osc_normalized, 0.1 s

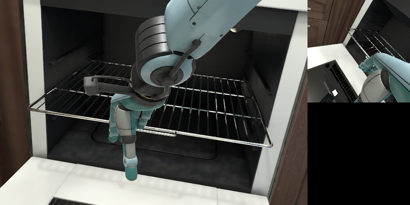R 305 -701 541, 1 1 -100, -33 -94 -1, 114, tips 18 -13 147, 25 124 148, 5 125 149, -15 125 145, -33 123 122. Camera 599 -251 879, -57 -72 -39, -80 59 9

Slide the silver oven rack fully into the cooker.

[-0.035, -0.040, -0.053, -0.001, -0.002, -0.136, -1.00, 0.000, 0.000, 0.000, 0.000, 0.000, 0.000, 0.000, 0.000, 0.000, 0.000, 0.000, 0.000, 0.000, 0.000, 0.000]
